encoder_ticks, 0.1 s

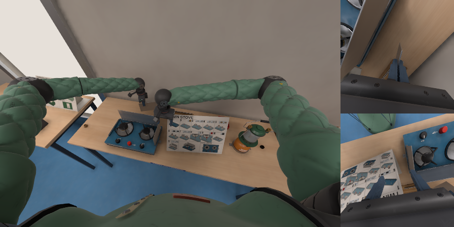R joints 77 32 -95 123 -107 86 -72, 568 1 283, 0 1 -100, 28 96 1, 70. L joints 82 35 -106 85 83 -67 -31, 855 173 175, 2 0 -100, 99 10 2, 2. Torso joints 885. Base. Head -4 49. Camera 145 -3 861, 65 -5 -76, -7 -100 0
2919,2415,968,3447,832,3025,1233,70,2979,2441,837,3019,2994,1281,1696,2,885,0,0,2048,2004,2601

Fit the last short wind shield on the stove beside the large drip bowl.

2950,2475,990,3488,876,3041,1208,69,2985,2493,842,3010,3013,1275,1759,0,885,0,0,2048,2004,2600
